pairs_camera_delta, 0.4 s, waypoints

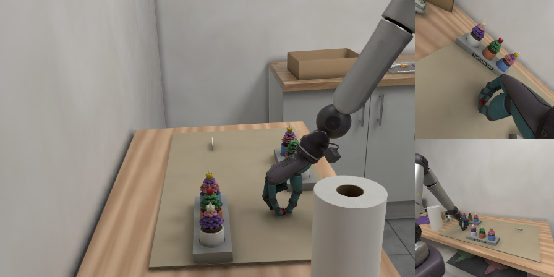R 179 166 1078, 5 93 35, -100 5 1, 8, tips 15 34 124, 24 56 125, 6 58 125, -10 43 57, -21 41 52. Base. Camera 575, -5 -93 -36

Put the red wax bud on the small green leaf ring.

position x=+23 y=-133 z=+59 rotation rx=+0.1 ry=+0.8 rz=+0.4 grip=-8 thumb thumb_x=+1 thumb_y=+8 thumb_z=-2 index index_x=-1 index_y=-4 index_z=-2 middle middle_x=+0 middle_y=-4 middle_z=-1 ring ring_x=+0 ring_y=+0 ring_z=+0 little little_x=+0 little_y=+0 little_z=+0 | base forward=+0 left=+0 turn_left=+0.0
